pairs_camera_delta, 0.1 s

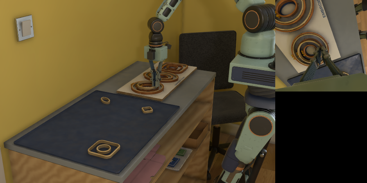R 88 -42 1794, 2 93 37, 82 19 -53, 5. Base. Camera 693, 0 -93 -38

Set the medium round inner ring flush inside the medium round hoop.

position x=+0 y=+5 z=+2 grip=-5
